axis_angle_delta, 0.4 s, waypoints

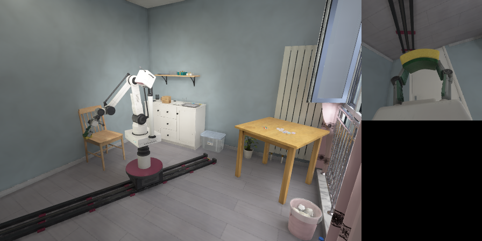R 624 83 864, 58 8 -81, -14 99 0, 71. Base. Camera 955 1944 1507, -60 -75 -29, -78 62 0

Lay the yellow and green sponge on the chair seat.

position: 0.0 -0.1 0.0; rotation: -0.53 -0.57 -0.63 0.1; gripper: 7.0
base: 0.0 -0.1 -0.1
